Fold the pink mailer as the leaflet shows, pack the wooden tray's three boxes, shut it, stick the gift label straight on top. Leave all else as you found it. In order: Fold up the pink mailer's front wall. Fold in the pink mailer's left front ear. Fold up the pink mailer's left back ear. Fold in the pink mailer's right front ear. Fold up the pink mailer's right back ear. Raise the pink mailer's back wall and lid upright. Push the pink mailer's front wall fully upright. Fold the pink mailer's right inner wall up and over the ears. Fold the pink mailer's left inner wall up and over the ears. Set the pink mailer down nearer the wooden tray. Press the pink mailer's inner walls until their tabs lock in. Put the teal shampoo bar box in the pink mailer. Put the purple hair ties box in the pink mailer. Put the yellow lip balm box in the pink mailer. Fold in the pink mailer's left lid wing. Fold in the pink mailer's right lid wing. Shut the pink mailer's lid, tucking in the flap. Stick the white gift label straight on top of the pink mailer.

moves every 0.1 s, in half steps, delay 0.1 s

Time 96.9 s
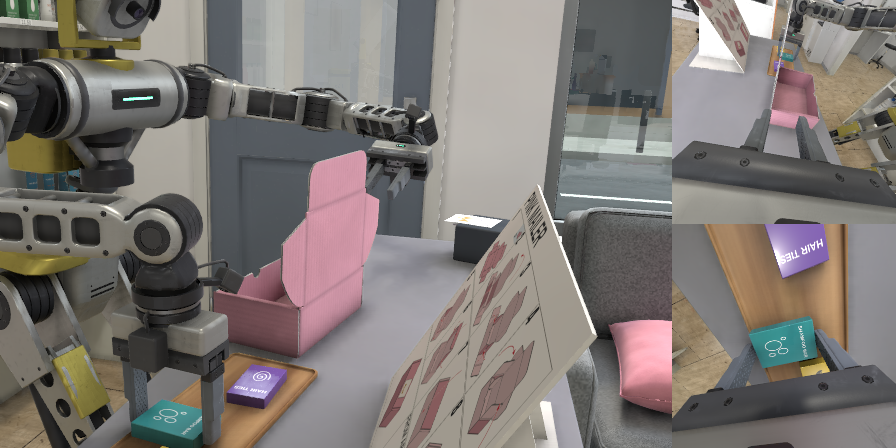C514 R464593399501600500592499462082e393536411 L523552519459542419410497544036e495525614

R500500500
R500500500500500500497
hold
R500500500500500500497
hold
hold
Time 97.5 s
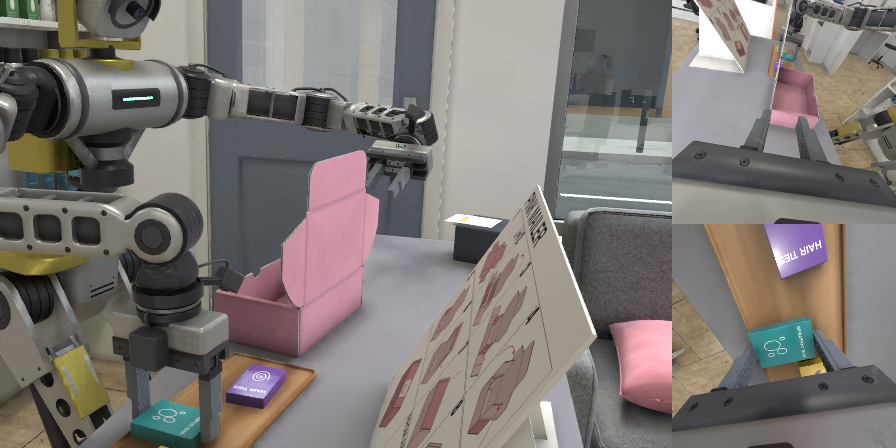C514 R464593399501600500592499462075e393536411 L523552519459542419410497544036e495525614

hold
R501458508
R504420521
R509422550
R511450580500502500500
R513466597
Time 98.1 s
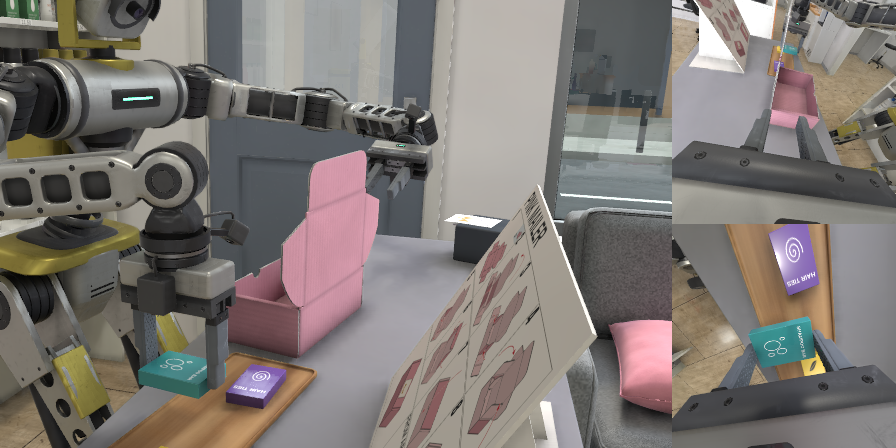C514 R466580407501600500592499462075e393533410 L523552519459542419410497544036e495525614

R515468601
R515470601500502500500
R516472599
R525478598502502501500e553496514
R533486597e563486517
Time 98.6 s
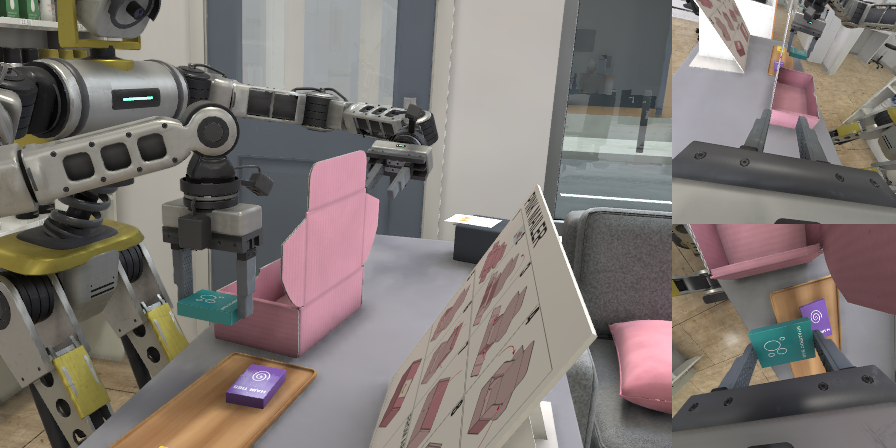C514 R470571434502600500592498460075e401534412 L523552519459542419410497544036e495525614

R540494598500502500500e568478520
R544500596
R547502593501502498500
R547502593e573488543
R547502593500502500500e573480547
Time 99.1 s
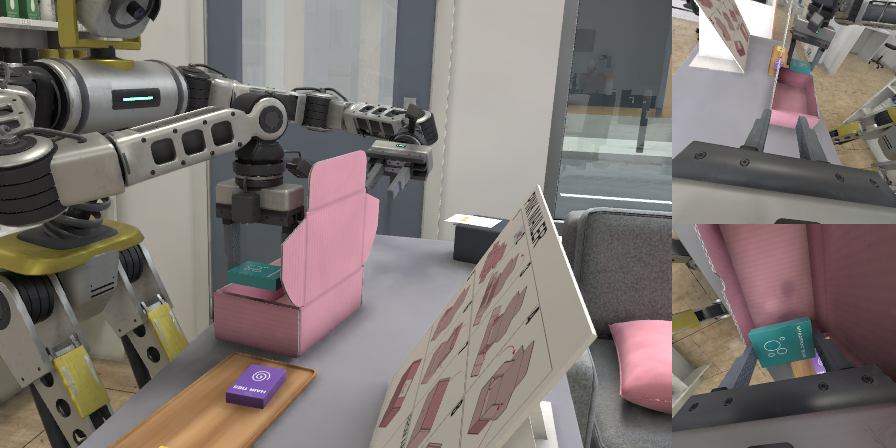C514 R482571460502600500591499458075e420531419 L523552519459542419410497544036e495525614

R547500593500502500500
R548502594
R545508589501502498500
R534538567
R521568542
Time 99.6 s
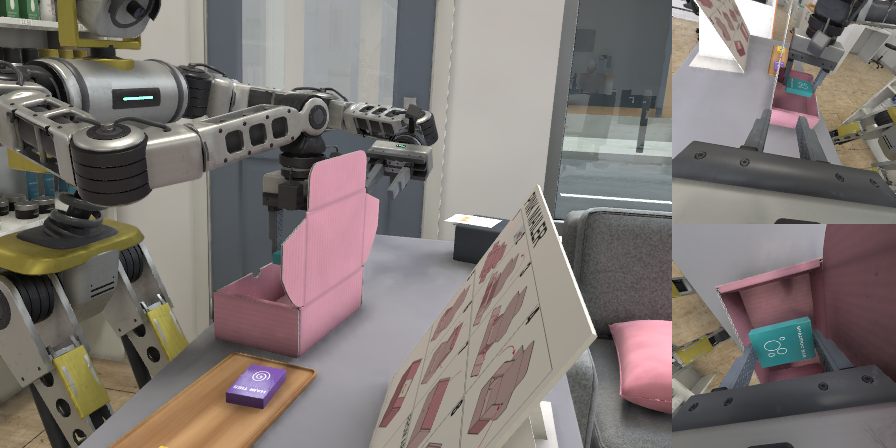C514 R494572484502600500590498457075e439529435 L523552519459542419410497544036e495525614

R509578517
R502568504
R500556500
R498544499
R500524500
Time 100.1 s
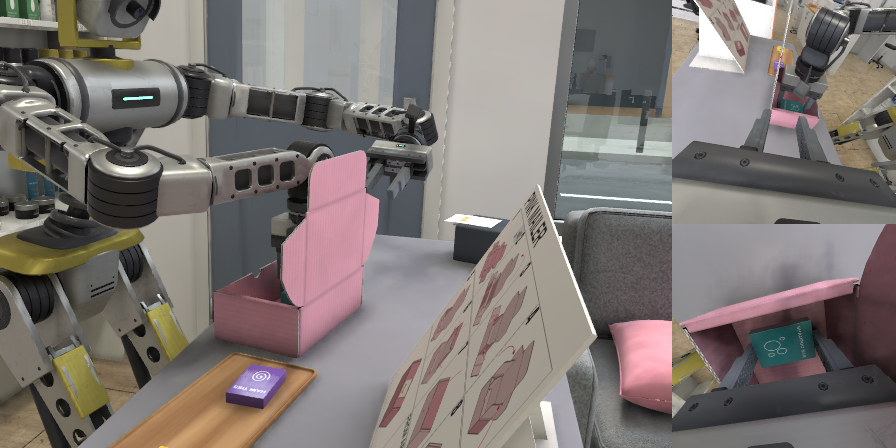C514 R496591488502600500590498456075e441537441 L523552519459542419410497544036e495525614

R500508500
R500500500
hold
R500500500500500500508
hold
hold
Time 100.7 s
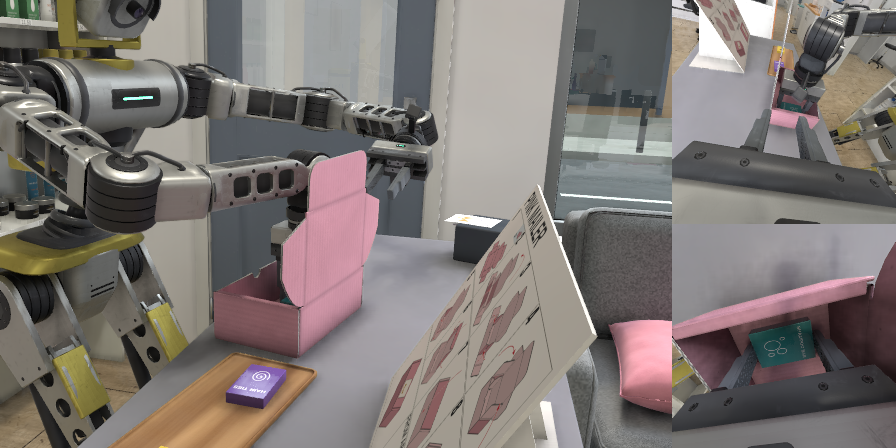C514 R496593488502600500590498457083e440538441 L523552519459542419410497544036e495525614

hold
R500492500
R500456500
R500418500
R500402500
R498406493502500501496
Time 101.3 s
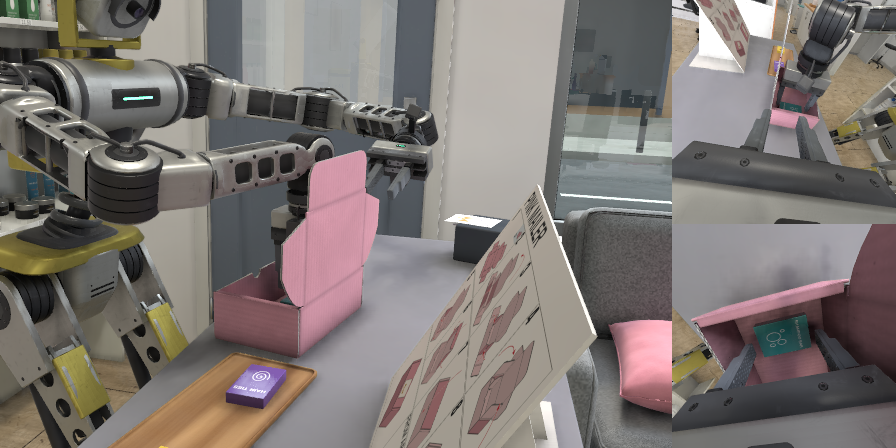C514 R496584488502600500590498457083e441534440 L523552519459542419410497544036e495525614

R483442464506498499500
R465480432510496497497
R457500415511494496500
R459500417511494496496
R457500418511494496500
